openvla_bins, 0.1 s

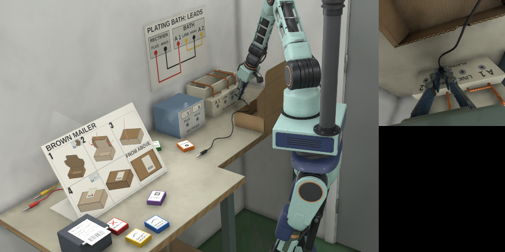R 236 -146 2403, -25 71 66, -64 39 -66, 12. Base. Camera 993, -8 -90 -43

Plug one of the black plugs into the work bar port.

127 128 129 128 128 128 0 128 128 128
